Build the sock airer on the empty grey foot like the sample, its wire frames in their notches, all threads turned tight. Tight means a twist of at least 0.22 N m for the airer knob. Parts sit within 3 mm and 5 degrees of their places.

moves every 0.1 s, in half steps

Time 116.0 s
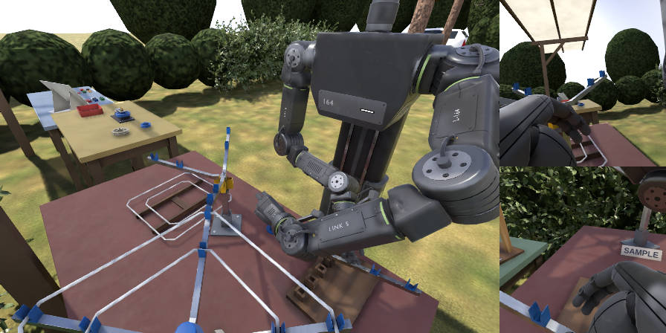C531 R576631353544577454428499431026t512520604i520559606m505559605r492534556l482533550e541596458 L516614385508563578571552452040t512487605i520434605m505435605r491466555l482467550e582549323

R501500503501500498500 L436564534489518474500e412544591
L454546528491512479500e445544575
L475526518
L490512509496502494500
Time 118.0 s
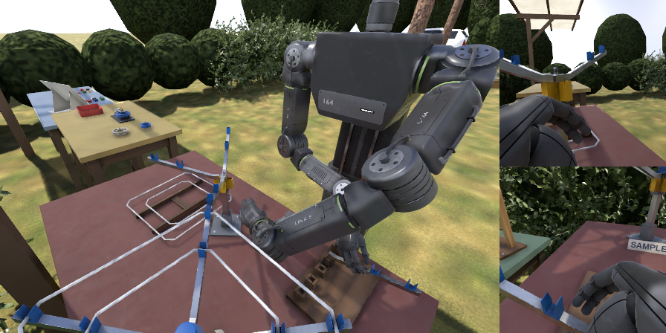C531 R580637349544577454428500431026t512520604i520559606m505559605r492534556l482533550e545596453 L509623389521565573572540444040t512487605i520434605m505435605r491466555l482467550e569556337

hold
hold
hold
R499500502
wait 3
Rt500505500i500493500m500495500
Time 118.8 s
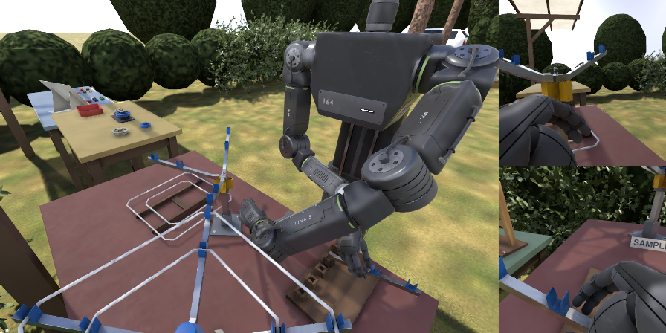C531 R581639348544577454428500431026t512520604i520559606m505559605r492534556l482533550e546596452 L509623389521565573572540444040t512487605i520434605m505435605r491466555l482467550e569556337

hold
Ri500493499m500495500
Rt500504500i500493499m500495500
Rt500503500i500494500m500495500
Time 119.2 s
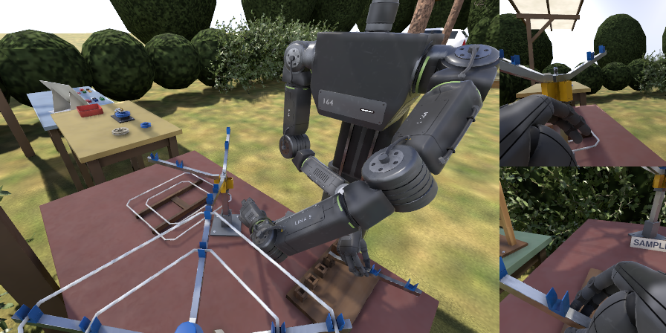C531 R581639348544577454428500431014t512525604i520551605m505553605r492534556l482533550e546596452 L509623389521565573572540444040t512487605i520434605m505435605r491466555l482467550e569556337

Rt500504500m500495500
Rt500504500i500499500m500495500
Rt500499500i500500499m500495500
Rt500502499i500496499m500499499
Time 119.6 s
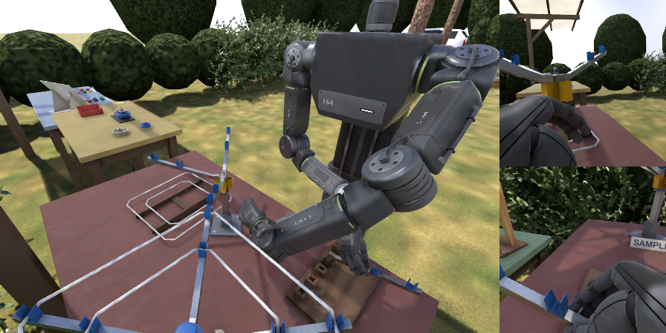C531 R581638348544577454428500431009t512526605i520549606m505549606r492534556l482533550e546596452 L509623389521565573572540444040t512487605i520434605m505435605r491466555l482467550e569556337

Rt501507498i499494499m500497498r500500498l500500499
Rt501511497i499494499l500500498
Rr500500497
R502492501i499494498l501500498
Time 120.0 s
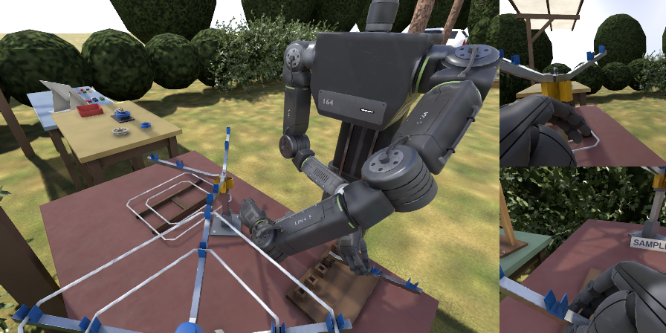C531 R581639348544577454428500431008t513527604i520547606m505548605r492534554l482533548e546596452 L509623389521565573572540444040t512487605i520434605m505435605r491466555l482467550e569556337

R502476501r500500498l501500498
R502462501t501509498r500500498
R502452501
R502460501r500500498l500500498
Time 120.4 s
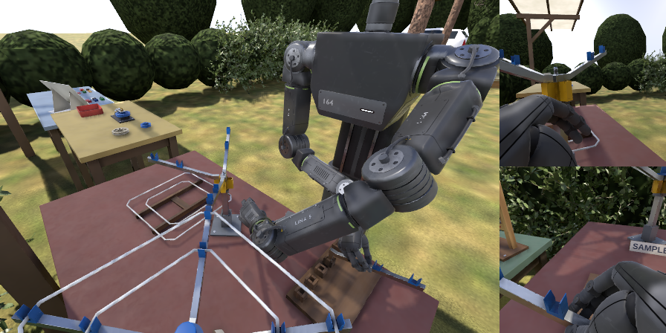C531 R581634348544577454428501431008t512527605i521547606m505548605r492534551l483533546e545596452 L509623389521565573572540444040t512487605i520434605m505435605r491466555l482467550e569556337

R501474503
hold
R499496502m500496498r500501498l500501499
hold
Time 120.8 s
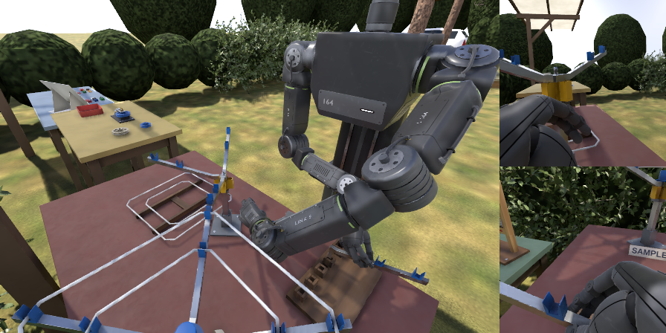C531 R581630348544577454428501431008t512527605i521547606m505549605r492534550l482533545e545596452 L509623389521565573572540444040t512487605i520434605m505435605r491466555l482467550e569556337

hold
R506494511498494499500
R512486522496486498500t502509498r499501499l500501499
R509472536493474495500
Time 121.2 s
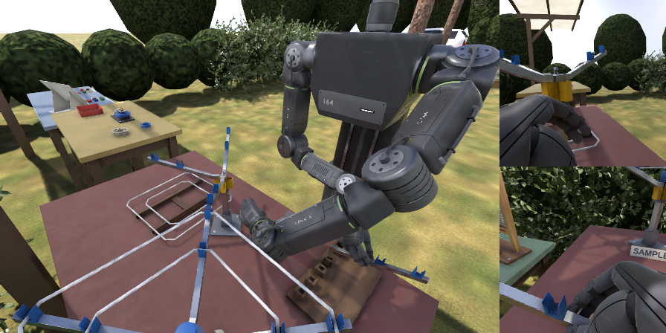C531 R582630349546577455430500429008t512527605i521547606m506548605r492535548l482534544e544596453 L509623389521565573572541444040t512487605i520434605m505435605r491466555l482467550e569556337

R501462544490466494500
R489454541486464492500e405488521
R482450534485468494500e344462470
R474452530487472495500e300424419
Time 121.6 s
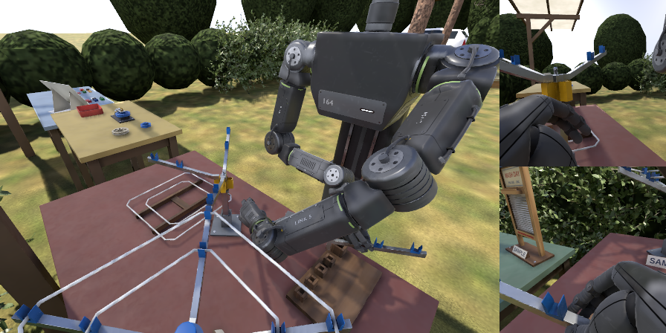C531 R582622356557572459445497417008t512527605i521547606m506548605r491535548l482535543e529594456 L509623389521565573572540444040t512487605i520434605m505435605r491466555l482467550e569556337

R454448537489472495500e271376390
R429440546492468494500e288346412
R412430555494466493500e318334453
R406424559497468492500e354340496 L503498503
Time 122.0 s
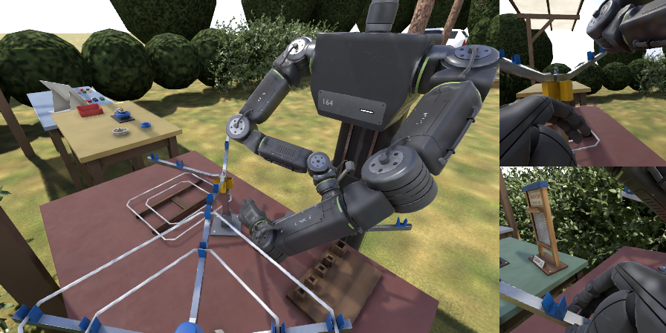C531 R572612363565568465460492409008t512527605i521547606m506548605r491535548l482535543e493573442 L509623389521565573572540444040t512487605i520434605m505435605r491466555l482467550e569556337

R406424560499470493500t503509497m499497499r500501500e383346527
R405426562500474494500e404354549
R404430564502476494500e422356563
R405434567506480496500e440360572
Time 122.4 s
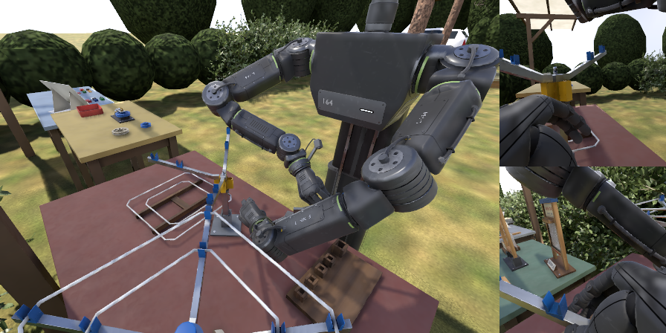C531 R556600374572565475474492404008t513527605i521547606m505548605r491536548l482535543e475548449 L509623389521565573572540444040t512487605i520434605m505435605r491466555l482467550e569556337

R404438569508482497500e456362581
R404442570510484498500e471368590
R403448572510484498500e488386597
R402452574512486498500
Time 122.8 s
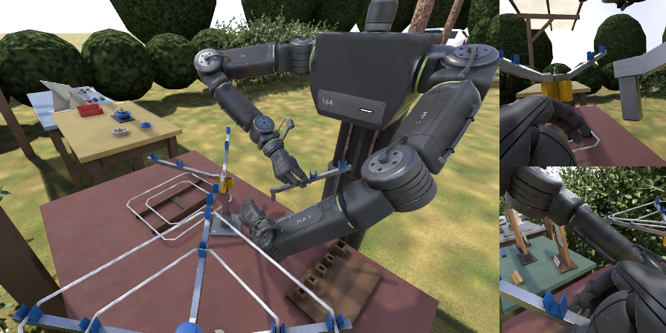C531 R540590386575564485483497402008t513527605i521547606m505548605r491536548l482535543e469526465 L509623389521565573572540444040t512487605i520434605m505435605r491466555l482467550e569556337

R399460575513488499500
R398464574513490499500i498494497e528468631
R395472571513492501500e538498628
R394480567512494503500e543522615 Le499502502
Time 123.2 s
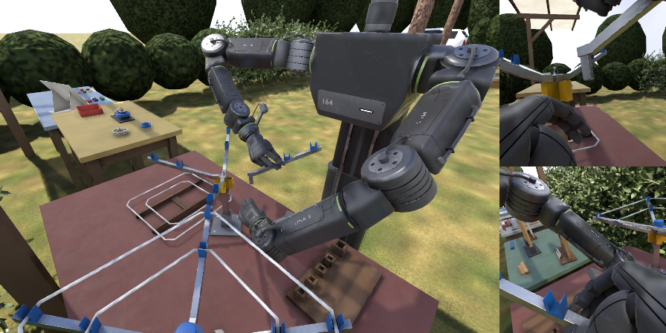C531 R522583399576564494489503401008t513527605i520547605m505548605r491536548l482535543e473518486 L509623389521565573572540444040t512487605i520434605m505435605r491466555l482467550e569556337

R407490552509496504500e536522580
R426498537e526522548
R453502519504498502500
hold
